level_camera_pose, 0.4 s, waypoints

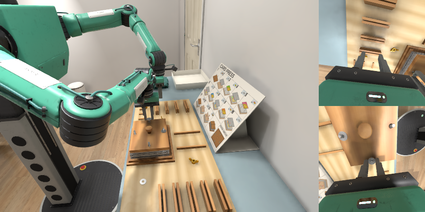R -83 454 662, 0 100 0, -100 0 -5, 22. L -26 437 864, 0 100 0, 5 0 -100, 40. Base. Camera 1360, -4 51 86, 100 7 0
R479614416500600500400500495022 L494609466500600500505500400040 B500500500

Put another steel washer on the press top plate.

R479614416500600500400500495021 L494609466500600501504501400040
